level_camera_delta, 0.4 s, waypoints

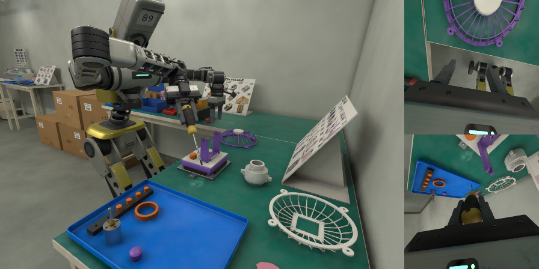R -36 174 642, 29 70 -65, 92 -2 39, 33. L 82 277 1062, 0 100 0, -51 0 -86, 70. Base. Camera 375, 1 33 94, 100 -3 0

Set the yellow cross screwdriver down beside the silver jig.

R474562486466467481467 L500500500 B500500500
